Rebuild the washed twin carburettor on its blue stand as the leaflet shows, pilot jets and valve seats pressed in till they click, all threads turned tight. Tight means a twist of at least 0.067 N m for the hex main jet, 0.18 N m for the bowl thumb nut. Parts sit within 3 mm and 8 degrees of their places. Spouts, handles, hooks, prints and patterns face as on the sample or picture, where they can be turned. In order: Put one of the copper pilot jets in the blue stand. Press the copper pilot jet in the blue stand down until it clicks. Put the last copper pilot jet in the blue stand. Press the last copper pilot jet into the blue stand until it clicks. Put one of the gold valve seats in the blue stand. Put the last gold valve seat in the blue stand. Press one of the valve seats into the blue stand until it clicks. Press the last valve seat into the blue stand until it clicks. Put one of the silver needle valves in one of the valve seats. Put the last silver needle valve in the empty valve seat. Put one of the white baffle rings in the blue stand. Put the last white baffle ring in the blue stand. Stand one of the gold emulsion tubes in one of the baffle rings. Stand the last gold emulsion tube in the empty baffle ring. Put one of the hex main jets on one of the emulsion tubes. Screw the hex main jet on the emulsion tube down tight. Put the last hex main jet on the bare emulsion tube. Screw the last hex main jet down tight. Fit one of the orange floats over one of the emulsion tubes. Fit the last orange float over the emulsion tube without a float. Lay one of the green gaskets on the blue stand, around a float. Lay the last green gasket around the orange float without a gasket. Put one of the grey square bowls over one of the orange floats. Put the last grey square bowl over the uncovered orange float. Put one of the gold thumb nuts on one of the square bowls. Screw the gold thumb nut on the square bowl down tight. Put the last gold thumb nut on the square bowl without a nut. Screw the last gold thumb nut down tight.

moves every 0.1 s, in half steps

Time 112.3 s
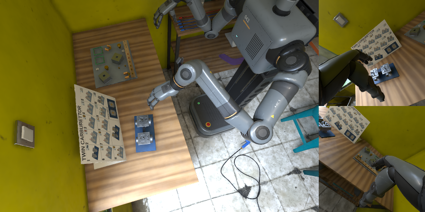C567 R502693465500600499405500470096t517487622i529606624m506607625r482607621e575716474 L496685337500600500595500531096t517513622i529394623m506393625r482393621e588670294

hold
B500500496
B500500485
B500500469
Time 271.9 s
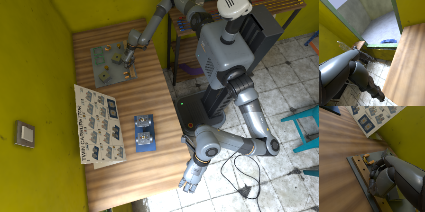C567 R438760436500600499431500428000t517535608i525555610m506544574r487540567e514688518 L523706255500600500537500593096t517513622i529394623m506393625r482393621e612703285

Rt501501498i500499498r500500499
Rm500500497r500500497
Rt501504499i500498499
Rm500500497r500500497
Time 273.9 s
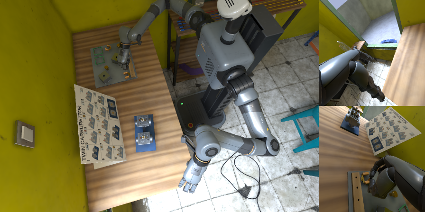C567 R436745422501600500467500406000t517535607i525554609m506544569r487542562e504690511 L523706255500600500537500593096t517513622i529394623m506393625r482393621e612703285

R495478442500448500500
R493478440500448500500
R493480440500448500500e448516433
R495480442500448500500e450508429
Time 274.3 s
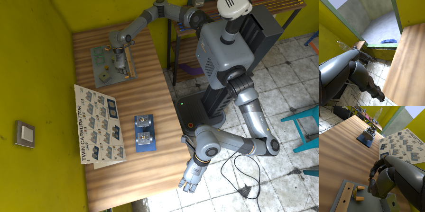C567 R435740409501600500506500400000t517535607i525554609m506544569r487542562e492695498 L523706255500600500537500593096t517513622i529394623m506393625r482393621e612703285

R495480442500450500500e453506424
R495480442500448500500e456500418
R495480442500450500500
R495482442500450500500
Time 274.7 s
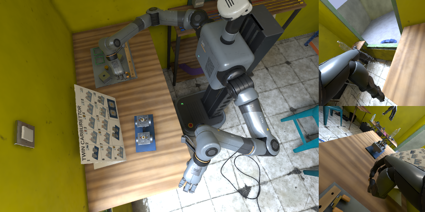C567 R434736397501600500544500410000t517535607i525554609m506544569r487542562e482695480 L523706255500600500537500593096t517513622i529394623m506393625r482393621e612703285

R495482442500450500500
R495480442500448500500
R495480442499448501500
R494482450500456503500
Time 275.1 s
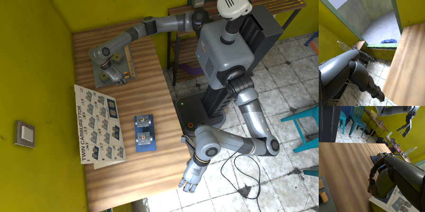C567 R433731384501600499576499435000t517535607i525554609m506544569r487542562e477691456 L523706255500600500537500593096t517513622i529394623m506393625r482393621e612703285

R498488466501470501500
R499492482500482500500
hold
hold
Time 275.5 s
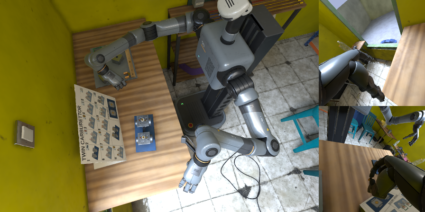C567 R433729379501600500585499448000t517535607i525554609m506544569r487542562e477687444 L524706255500600500537500593096t517513622i529394623m506393625r482393621e612703285

hold
hold
B500500503
B500500513
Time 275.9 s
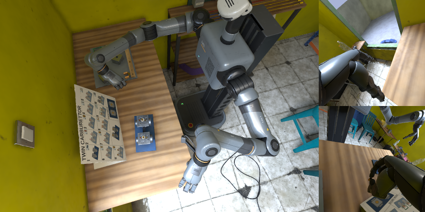C567 R432730379501600500585499447000t517535607i525554609m506544569r487542562e477687444 L524706255500600500537500593096t517513622i529394623m506393625r482393621e612703285

R500500500 B500500528
R502500496 L503500497 B500500543
B500500554
R504498496501498501500 L506502497 B500500563
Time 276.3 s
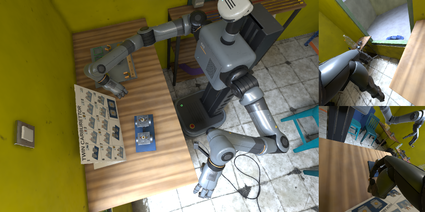C567 R437730361501600500590499457000t517535607i525554609m506544569r487542562e473687432 L541706249500600500527500596096t517513622i529394623m506393625r482393621e626703289

R503498497 B500500569
B500500573
L501498501 B500500574
B500500572
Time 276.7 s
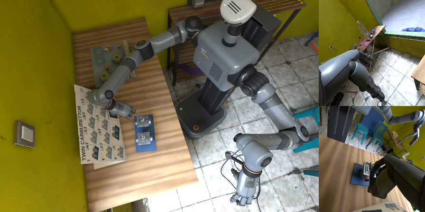C567 R451730330500600500598500478000t517535607i525554609m506544569r487542562e471687406 L577706243500600500505500600096t517513622i529394623m506393625r482393621e651704301

B500500567
B500500559
B500500550
R497500503 L497498500 B500500537
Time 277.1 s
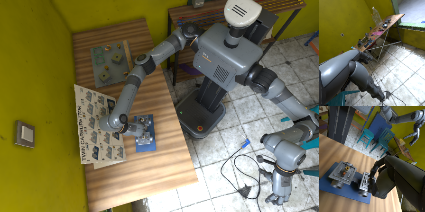C567 R468730306500600500600500497000t517535607i525554609m506544569r487542562e474687385 L608706244499600500487500599096t517513622i529394623m506393625r482393621e670704314

B500500523
R497500503 L496500501 B500500509
R496500504 L494500503
L496498501
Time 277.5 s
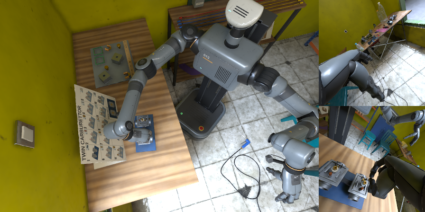C567 R472730301500600500600500501000t517535607i525554609m506544569r487542562e475687380 L615707245499600500482500598096t517513622i529394623m506393625r482393621e674704318

hold
hold
hold
R500506500
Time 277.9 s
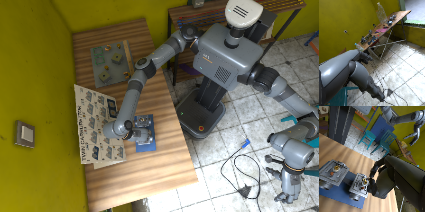C567 R472730302500600500600500501000t517535607i525554609m506544569r487542562e474687381 L614706245499600500483500598096t517513622i529394623m506393625r482393621e673703318

R499514499
R500518497
R500516497501502499500
R501510499
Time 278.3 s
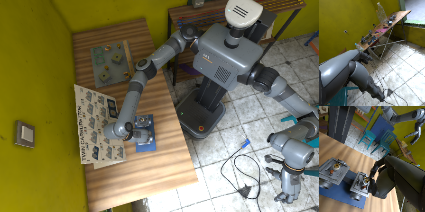C567 R472733301501600501600499500000t517535607i525554609m506544569r487542562e475688380 L614706245500600500483500598096t517513622i529394623m506393625r482393621e673703318

hold
hold
hold
hold
R500502500
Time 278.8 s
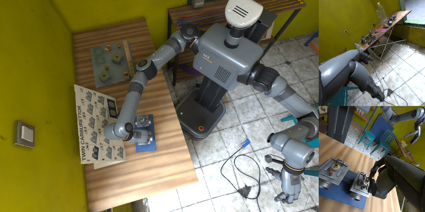C567 R472733301501600501600499500000t517535607i525554609m506544569r487542562e475688380 L614706245500600500483500598096t517513622i529394623m506393625r482393621e674703318

R499504501499500501500
R499506501
R499506501
R500506500
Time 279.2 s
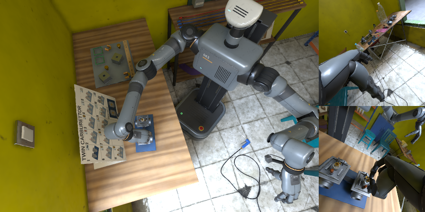C567 R471735301500600500600500500000t517535607i525554609m506544569r487542562e475689380 L614706245500600500483500598096t517513622i529394623m506393625r482393621e674703318

R500506500
R500504500
R500500500t501502500i500497498
hold
hold
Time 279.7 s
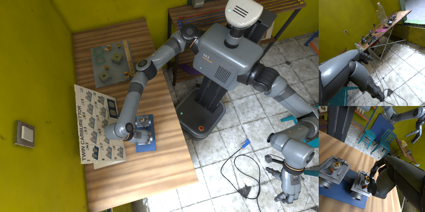C567 R472735301500600500600500500000t517535608i525554609m506544569r487542562e475689380 L614706245500600500483500598096t517513622i529394623m506393625r482393621e674703318

hold
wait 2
R497500500500538500500t501503499i500496497
R496500498500576500500t501505498i500494496m500500498r500500498
R493500501499598499500t500506497i499493496m500500497r500500497
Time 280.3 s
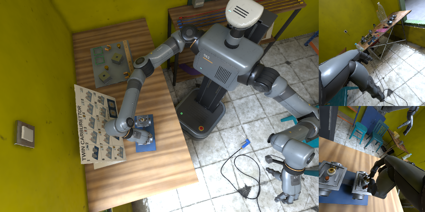C567 R471735301500600500596500473000t517535608i525554609m506544569r487542561e470693389 L615707245499600500483500598096t517513622i529394623m506393625r482393621e674703318

R493500501499608499500m500500497e451526612
R494500503500610500500m500500497r500501497
R494500503500610500500
R496500504499606499500m500501498e487516565
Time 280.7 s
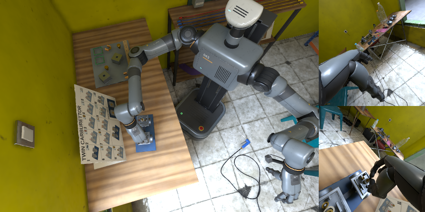C567 R470735301500600501546501411000t517535608i525554609m506544565r487542557e461697410 L614706245499600500483500598096t517513622i529394623m506393625r482393621e674703318

R496500504499602499500
R497500506499604499500
R498500504499606501500
R500500503499606501500
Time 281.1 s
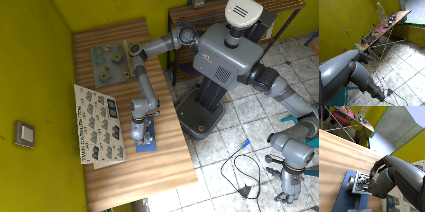C567 R470735302501600500469501405000t517535608i525554609m506545564r486543557e461701415 L614706245500600500483500598096t517513622i529394623m506393625r482393621e674703318

R501500504500610500500
R501500504500614500500
R503500503501614501500
R503500503501606501500
